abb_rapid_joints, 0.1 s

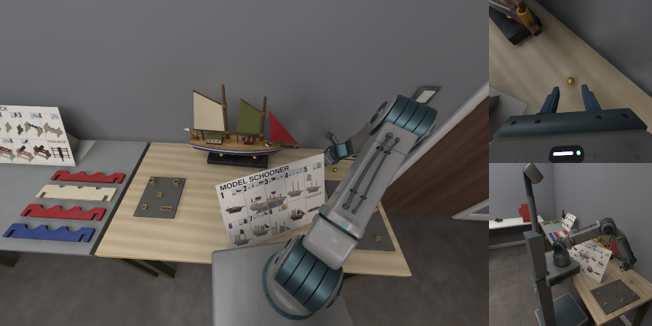R joints 48 56 8 93 49 38 55, 565 -288 65, 44 36 -82, 64 -77 0, 43. Torso joints 594. Base. Head -7 51. Camera -1 140 800, 62 -8 -78, -13 -99 0
MoveAbsJ [47.9,56.0,8.1,93.0,49.5,37.7,55.3], vmax, fine, tool0;
g_MoveTo 42.8;
Set_torso [594.3];
Set_base [0.0,0.0,0.0];
Set_head [-7.4,50.9];

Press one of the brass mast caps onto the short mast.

MoveAbsJ [47.4,57.2,8.3,92.3,49.8,37.0,55.2], vmax, fine, tool0;
Set_base [0.1,0.0,0.0];
Set_head [-7.4,50.8];
